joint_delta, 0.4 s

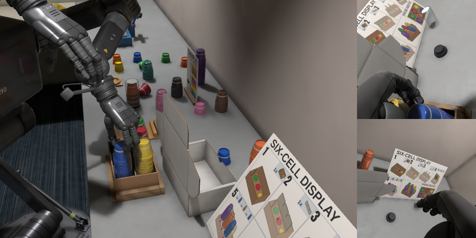R joints 120 41 -68 98 -96 106 -126, 463 -186 439, 0 0 -100, 100 0 0, 96, tips 15 -12 123, 21 106 124, 4 106 125, -13 107 122, -28 104 102. L joints 116 12 -111 103 70 -60 82, 480 -56 162, -1 0 -100, -95 30 1, 33, tips 15 -20 125, 23 -68 125, 6 -68 125, -10 -42 56, -22 -42 51. Torso joints 258. Base. Camera 887 -739 745, -28 80 -54, 94 34 0

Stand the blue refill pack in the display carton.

R500500500501500500501500 L531524514524527485491505t500502500i500497500m500498500r500500500l500500500 B500500500
